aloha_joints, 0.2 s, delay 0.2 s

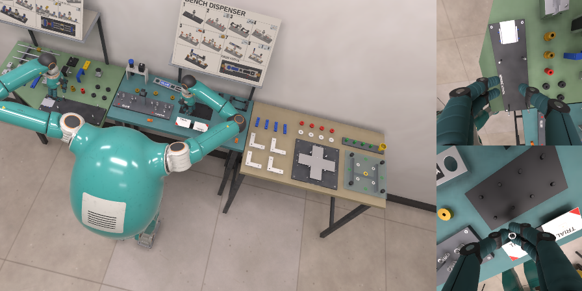R joints 94 66 -55 115 -91 98 7, 468 -182 850, 0 -1 -100, -46 -89 1, 0, tips 0 -9 145, 12 7 146, -12 9 147. L joints 111 128 -72 133 -67 89 21, 314 406 948, 0 0 -100, 98 -18 1, 30, tips 0 24 146, 12 -23 146, -12 -23 146. Torso joints 371. Base. Camera -600 -367 2462, 49 -1 -87, 21 -97 13
[1.931, 2.240, -1.259, 2.319, -1.168, 1.559, 0.365, 0.24, 0.000, 0.024, 0.146, 0.012, -0.023, 0.146, -0.012, -0.023, 0.146, 1.643, 1.156, -0.965, 2.000, -1.586, 1.711, 0.115, 0.00, 0.000, -0.009, 0.145, 0.012, 0.007, 0.146, -0.012, 0.009, 0.147, 0.371, 0.000, 0.000, 0.000]

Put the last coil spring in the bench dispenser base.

[1.930, 2.240, -1.261, 2.320, -1.169, 1.557, 0.364, 0.24, 0.000, 0.024, 0.146, 0.012, -0.023, 0.146, -0.012, -0.023, 0.146, 1.779, 0.868, -1.051, 2.009, -1.593, 1.747, 0.238, 0.00, 0.000, -0.005, 0.143, 0.012, 0.003, 0.145, -0.012, 0.005, 0.145, 0.372, 0.000, 0.000, 0.000]
